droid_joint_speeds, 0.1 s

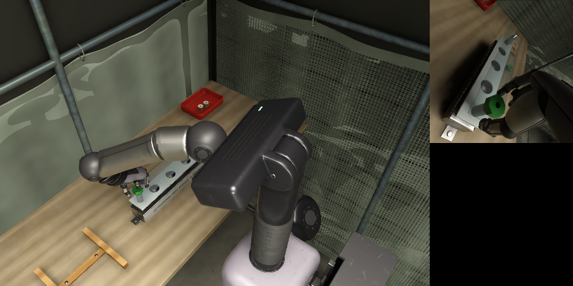R joints 139 -13 27 76 -35 -90 141, 492 -39 127, 0 0 -100, -20 -98 0, 28, tips 13 11 104, 14 67 105, 6 36 57, -8 35 51. Torso joints 715. Base. Camera -101 347 977, 44 -55 -71, -79 -62 -1

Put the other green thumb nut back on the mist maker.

[0.01, 0.00, 0.00, -0.02, 0.01, -0.02, -0.01, 0.66, 0.000, 0.000, 0.000, -0.009, -0.008, 0.000, 0.000, 0.002, 0.013, 0.000, -0.001, 0.012, 0.000, 0.000, 0.000, 0.00]
